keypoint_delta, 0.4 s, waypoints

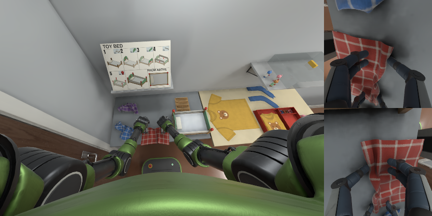R 9 1039 335, 1 98 -21, 6 -21 -98, 41, tips 0 -29 145, 12 29 146, -12 29 146. L -146 1039 334, 1 98 -21, -6 21 98, 41, tips 0 29 145, 12 -29 146, -12 -29 146. Base. Camera 1063, 0 88 47, 100 0 0

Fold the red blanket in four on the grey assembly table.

R500502503500498481499498498t500503500i500496500m500496500 L501502502499499487499497497t500498501i500502500m500502500 B500500500
